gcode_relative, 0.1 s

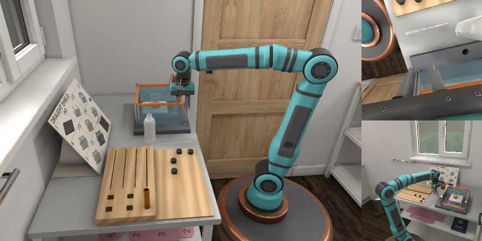R 522 27 958, 0 -1 -100, 90 43 -1, 29. Base. Camera 154 1159 1572, 27 -82 -50, -95 -33 2

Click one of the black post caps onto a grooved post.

G91 G1 X-3.7 Y11.4 Z-6.3
